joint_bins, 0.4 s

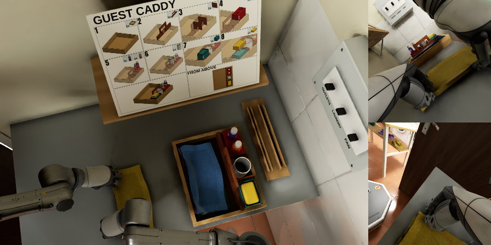R joints 53 18 -67 109 67 -72 -19, 438 133 873, 4 -9 -99, -35 93 -10, 0, tips 18 46 133, 25 60 136, 7 59 135, -11 54 131. L joints 74 65 -103 111 101 -11 -27, 592 192 873, 6 -14 -99, -35 92 -16, 0, tips 18 -47 132, 25 -61 135, 7 -62 136, -11 -55 131. Torso joints 771. Base. Camera 414 -76 2083, 34 3 -94, 11 -99 1

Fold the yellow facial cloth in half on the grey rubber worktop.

128 127 128 128 128 128 129 0 127 122 132 129 132 129 128 130 129 128 130 128 128 128 127 129 127 128 129 0 127 134 131 128 125 130 128 126 129 128 126 128 128 128 128 128
